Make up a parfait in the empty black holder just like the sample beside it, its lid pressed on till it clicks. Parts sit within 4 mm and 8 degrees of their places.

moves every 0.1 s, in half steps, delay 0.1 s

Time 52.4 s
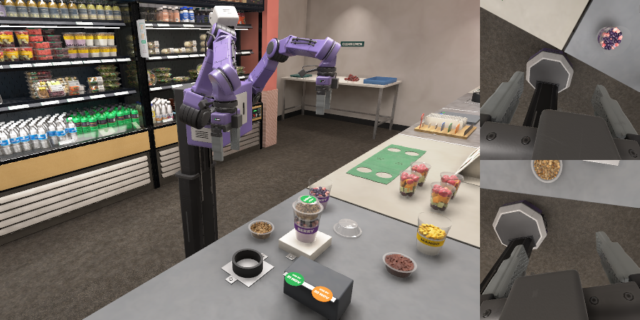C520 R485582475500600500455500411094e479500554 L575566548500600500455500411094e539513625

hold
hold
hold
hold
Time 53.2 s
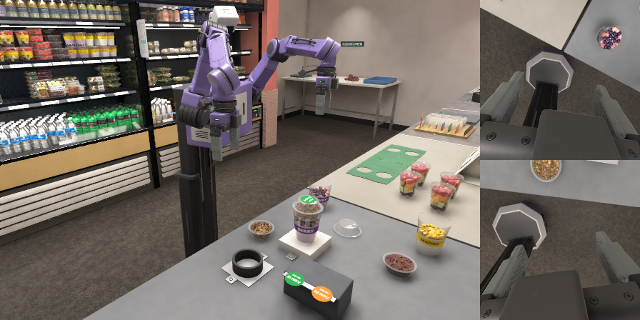C520 R483582475500600500454500411094e472497552 L574566547500600500454500411094e539513624

R496500499 B500500466
L497500497 B500500458
B500500451
B500500444
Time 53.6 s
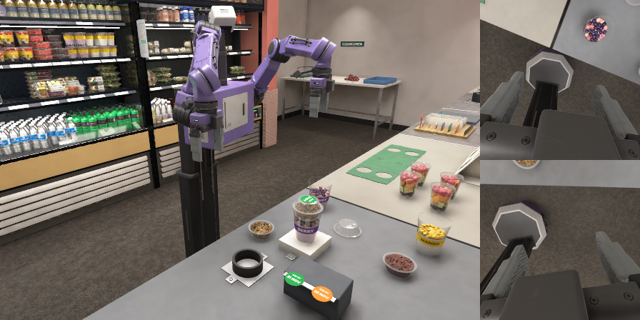C520 R468582473500600500445500417094e466497552 L566566536500600500445500417094e540513617

R497500501 B500500438
B500500432
L498498499 B500500427
B500500423
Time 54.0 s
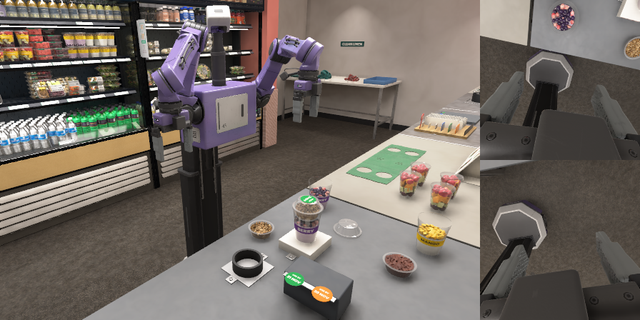C520 R441582475500600500430500429094e455497552 L549566517500600500430500428094e539513603

B500500420
B500500417
B500500416
B500500416
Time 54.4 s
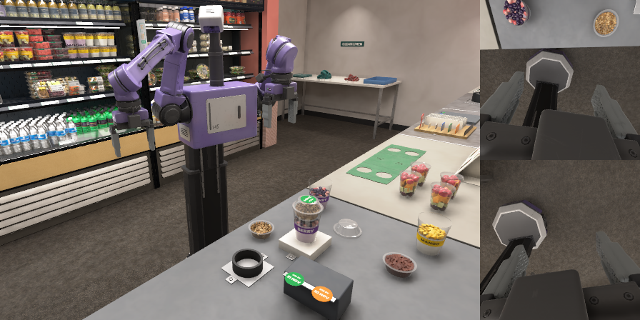C520 R409582484500600500415500447094e441497556 L524566499500600500415500447094e535513585

B500500417
L499500502 B500500419
B500500422
B500500425
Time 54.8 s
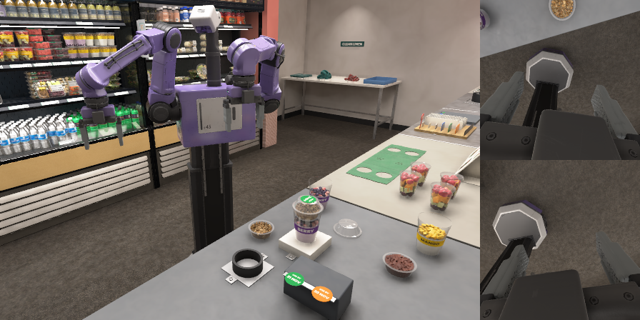C520 R379582501500600500405500470094e428497563 L494566488500600500405500469094e526513569

B500500430
B500500436
B500500442
B500500448
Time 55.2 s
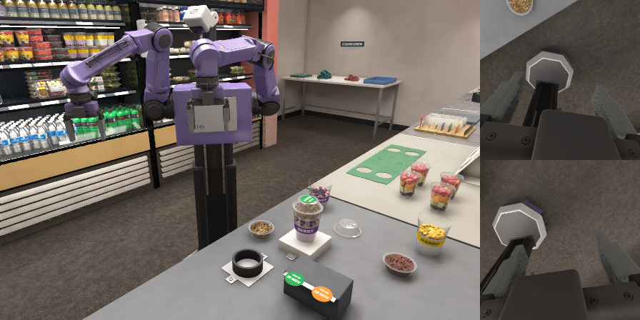C520 R358582520500600500401500489094e418497572 L468566485500600500401500489094e515513557

L503500499 B500500456
B500500465
L504500499 B500500473
R503498499 B500500482
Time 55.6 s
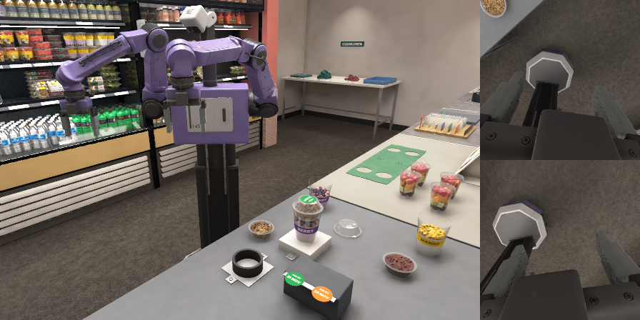C520 R347582534500600500400500502094e413497578 L452566485500600500400500502094e507513550

B500500491
R503500497 L504500499 B504500498
B513500500
B526500500
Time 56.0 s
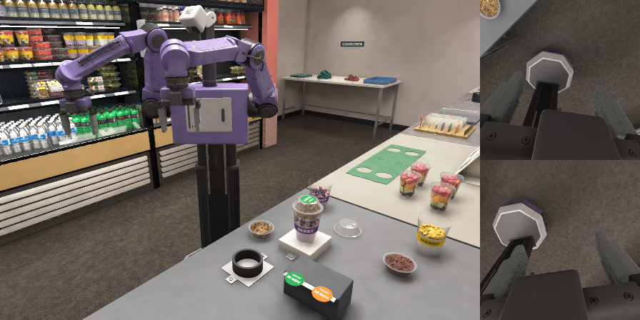C520 R346581536500600500400500504094e412497579 L450566485500600500400500504094e505513548

B538500500
B549500501
B557500501
R499500496 B562500500
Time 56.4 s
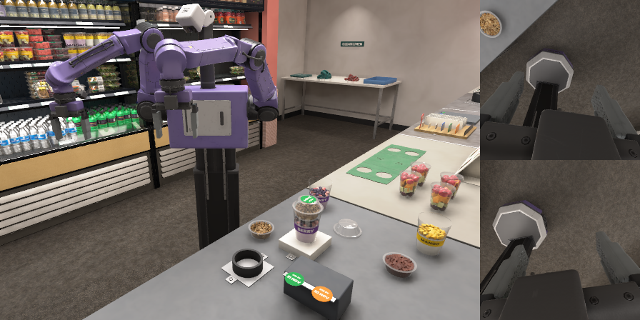C520 R345582518500600500400500504094e411497564 L449566467500600500400500504094e504512533

B564500500
B564500500
B561500500
B556500500
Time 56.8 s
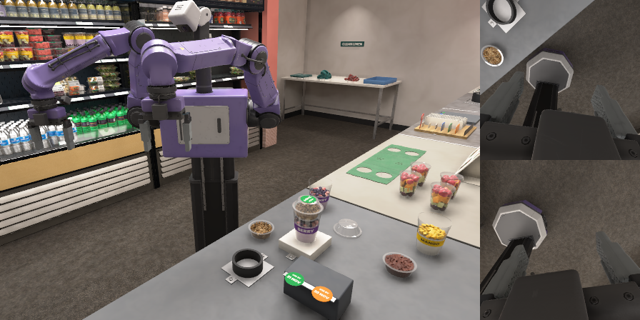C520 R344582491500600500400500504094e410497537 L448566439500600500400500504094e503512506

B547500501
B537500501
B524500500
B511500500
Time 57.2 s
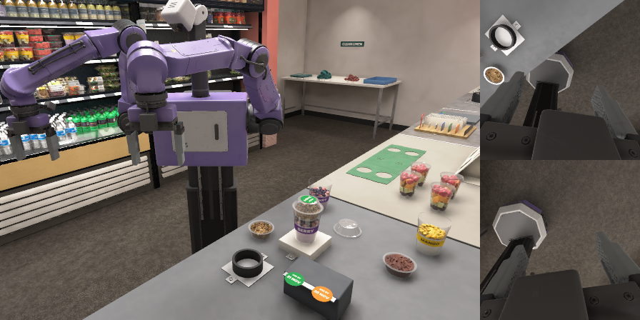C520 R343582471500600500400500504094e409497517 L448567419500600501400500504094e502513486

B502500504
B499500511
B500500522
R503500497 B500500532
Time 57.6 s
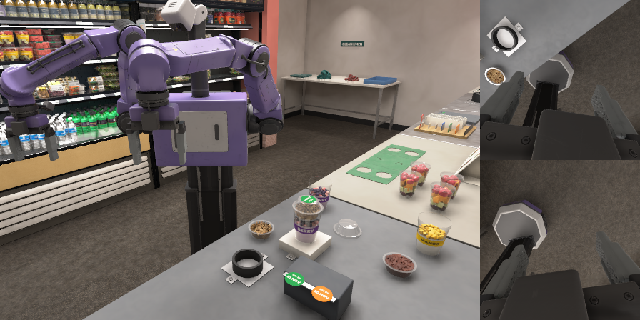C520 R344581469500600500400500502094e409497513 L450566420500600500400500502094e503513483

L505502493 B500500542
R504500495 B500500550
B500500558
B500500564
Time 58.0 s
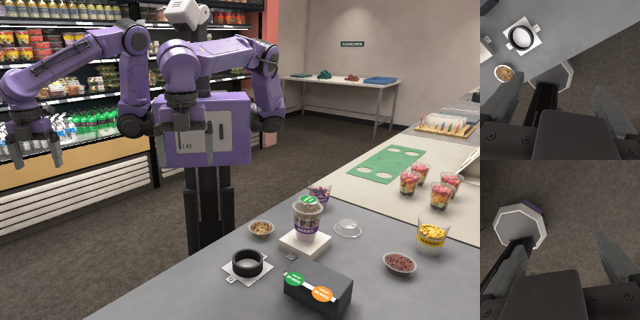C520 R356582453500600500401500489094e414497507 L467566418500600500401500489094e510512489

R502498501 B500500570
R503500499 L503500499 B500500575
B500500579
L504500501 B500500581
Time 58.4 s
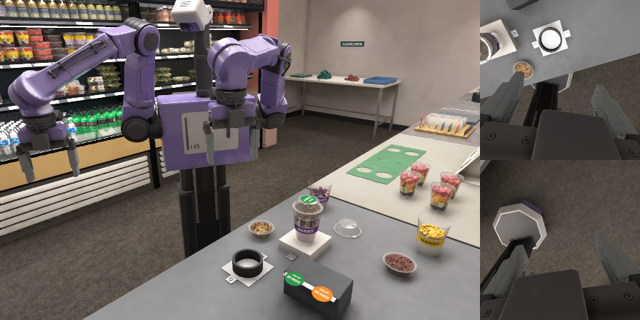C520 R378582433500600500405500468094e423497499 L494566423500600500405500468094e521512500

B500500582
R501498503 B500500582
B500500581
B500500579
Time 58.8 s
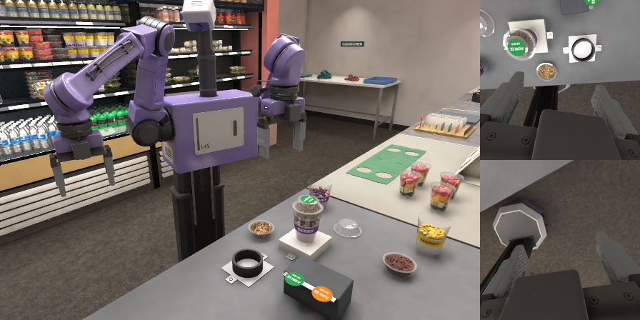C520 R409581417500600500416500446094e436497491 L524566435500600500416500446094e531512516

R500500500 B500500575
B500500570
B500500564
B500500557
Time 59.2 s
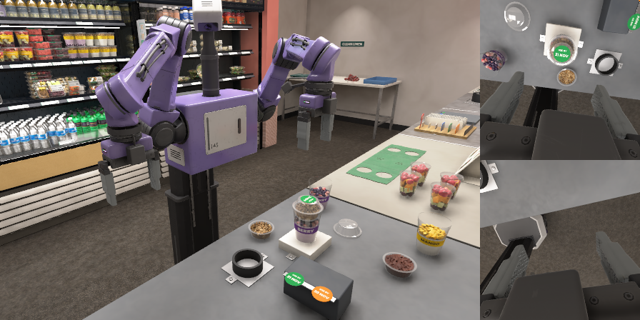C520 R438581409500600500429500429094e449497487 L547566451500600500429500429094e536512533

L498500499 B500500549
R498500499 B500500540
R496500499 L496500499 B500500531
B500500521
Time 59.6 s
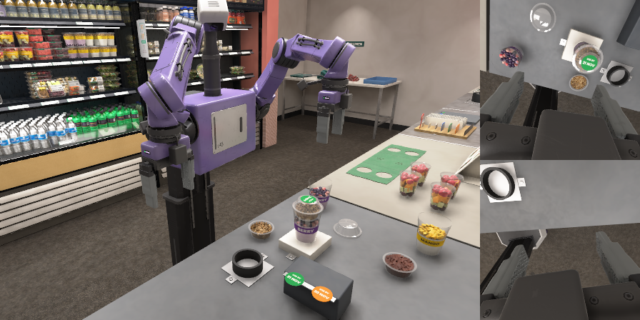C520 R458581407500600500440500420094e458497486 L559566464500600500440500420094e537512545

B500500511
R496500501 L497500497
hold
hold
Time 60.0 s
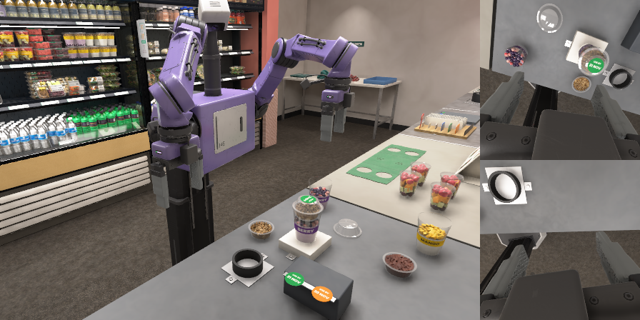C520 R461581407500600500442500418094e461497486 L561566467500600500442500418094e537512548

R500500500
hold
hold
R520500498 L509502518
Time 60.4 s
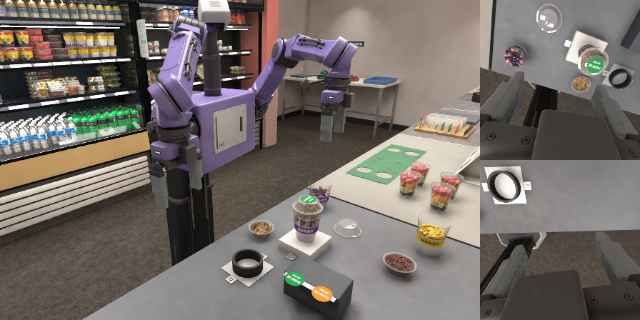C520 R461582407500600500442500418094e460497486 L561566467500600500442500418094e537513547

R545502499 L521506537
R581504499 L537510568
R609506503 L552514593
R631506506 L562518611
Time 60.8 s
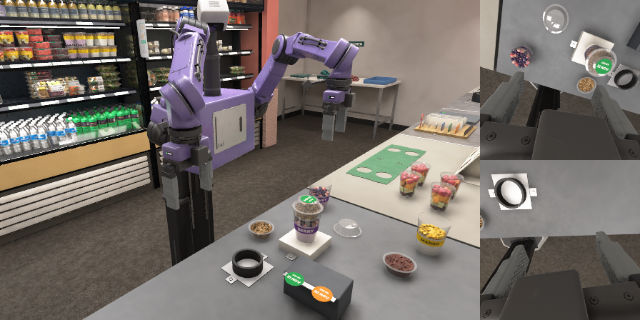C520 R469582407500600500442500418094e462498486 L564567474500600500442500418094e538510552

R640508513e553522500 L564518618
R640510518e551522501 L564520620
R638512523e532516492 L564518620e529488597
R638512530e509506480 L564520620e527496597
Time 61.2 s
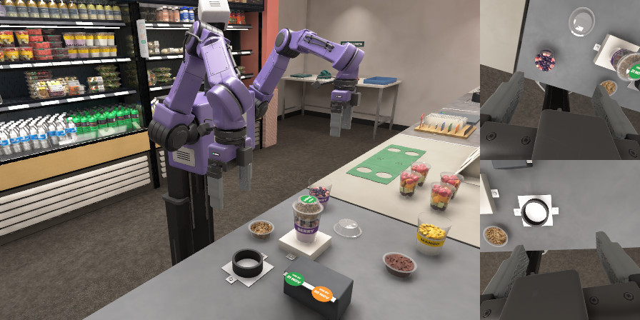C520 R492583409499600500442500418094e471501485 L576571493500600499442500418094e542504568

R638512536501498498500e499502472 L564518618e524502593
R635512544e504504472 L565520621e521506590
R631512551e513510475 L564518618e518510587
R628514558e515512476 L564518618e517514584
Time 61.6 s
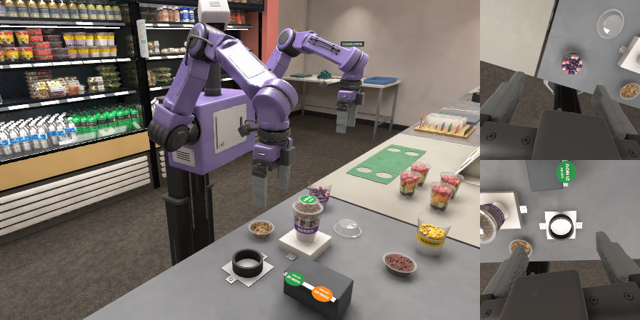C520 R515586415499600500443500418094e473503482 L587574514500600499442499418094e547504585

R625514567e518512474 L562518613e512516579
R619516576e521514478 L553516595e511516563
R615518583e523516478 L539512571
R607520589e527520484 L523506542
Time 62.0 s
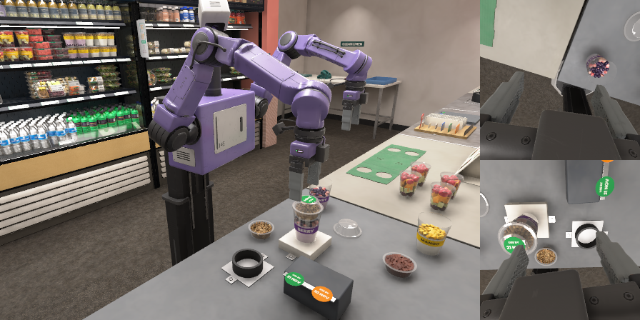C520 R536588426499600500443500418094e476505478 L597577532500600499442499418094e549507599

R599520597e526520486
R590522604e527520490
R581522612e527522497
R571524618e526522499
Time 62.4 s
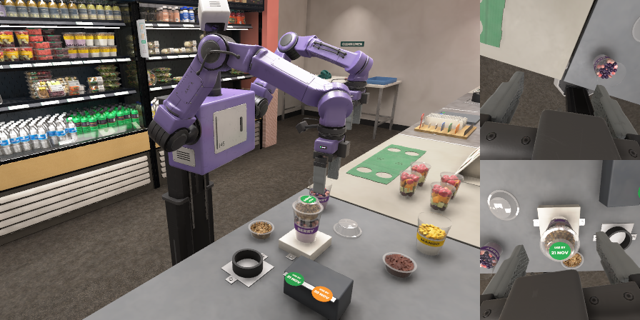C520 R553592443499600500443500418094e481509475 L599577535500600500442500418094e550508602

R562524624500498500500e527522497
R553526627e525520496
R543528630e526520505
R534530633e525520509
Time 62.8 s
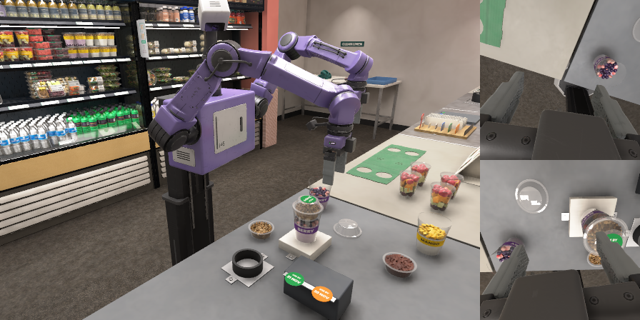C520 R564596463499600500443499418094e486512475 L599577535500600500442500418094e550508602

R525532634e525522509
R515534637e524524504
R508538634e526528505
R498544631e527530503
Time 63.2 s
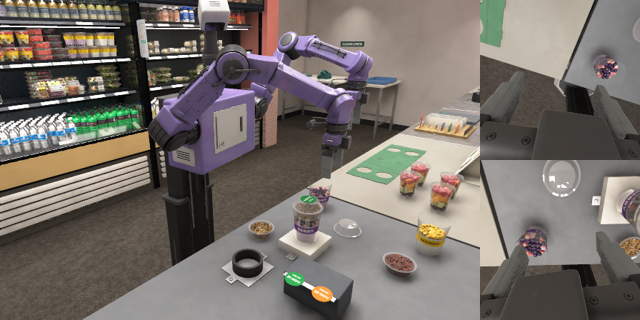C520 R568602486499600500443499418094e490516477 L599577535500600500442500418094e550508602

R491548622e529534502
R489550596e527534497
R490546564501498498500e521528495
R494532534e513518494
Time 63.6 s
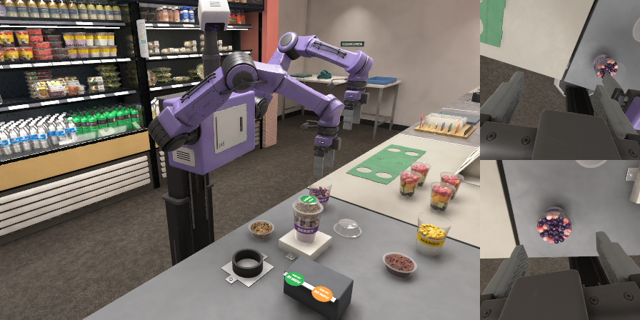C520 R567610506499600500443499417094e495522477 L599577535500600500442500418094e550508602

hold
hold
hold
hold
R500514500
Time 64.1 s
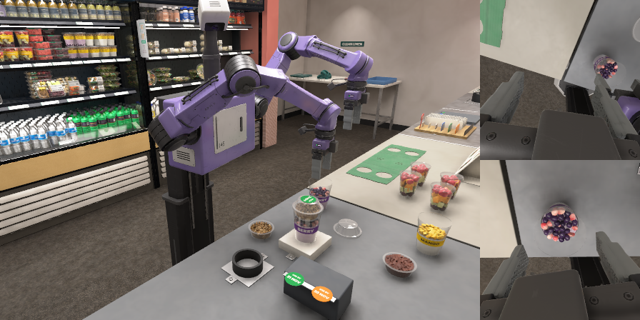C520 R567613508500600500444500417094e497524477 L599577535500600500442500418094e550508602

R501528498
R501544498e516526491
R501550496e519532483
R501550498e519532483
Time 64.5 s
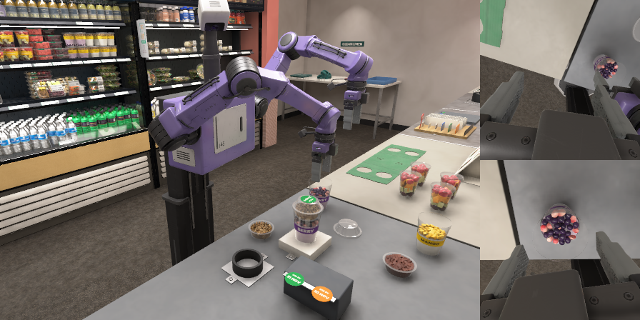C520 R567617508500600500444500417094e498526476 L599577535500600500442500418094e550508602

R501544498
R500528500
hold
R499504502
